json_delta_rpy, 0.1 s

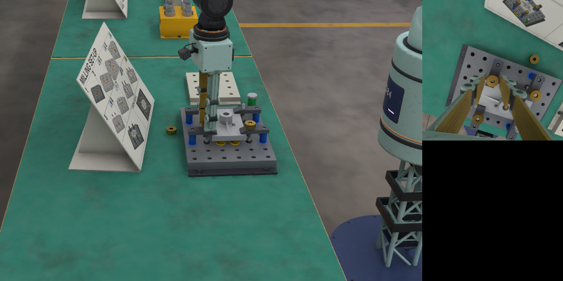R 725 160 100, 0 0 -100, 21 -98 0, 38. Camera 902 1644 904, -11 -86 -50, -99 11 3

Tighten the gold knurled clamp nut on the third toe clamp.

{"arm": {"rotation": {"roll": 0.0, "pitch": 0.0, "yaw": 8.8}}}
